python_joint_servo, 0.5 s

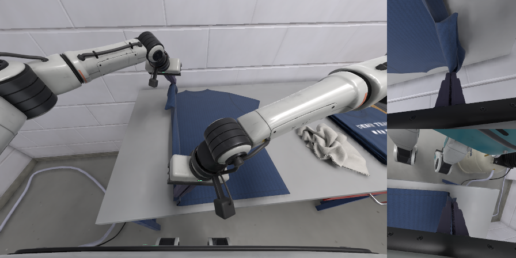R joints 102 21 -107 130 -94 52 -76, 266 42 877, -4 38 -93, -9 92 38, 4. L joints 94 18 -93 61 67 -57 44, 753 99 972, 66 -11 -75, 14 99 -2, 2. Torso joints 320. Base. Head 0 48. Camera 148 0 1288, 67 0 -74, 0 -100 0
right.servo_j([1.785, 0.370, -1.865, 2.266, -1.643, 0.900, -1.332])
right.gripper.move(0.004)
left.servo_j([1.635, 0.309, -1.622, 1.063, 1.176, -0.986, 0.763])
left.gripper.move(0.002)
torso.move(0.320)
base.move(0.000, 0.000, 0.000)
head.move(-0.001, 0.839)

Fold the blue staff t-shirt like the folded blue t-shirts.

right.servo_j([1.725, 0.602, -1.906, 2.364, -1.719, 0.782, -1.452])
right.gripper.move(0.002)
left.servo_j([1.593, 0.202, -1.609, 1.014, 1.098, -0.910, 0.776])
left.gripper.move(0.000)
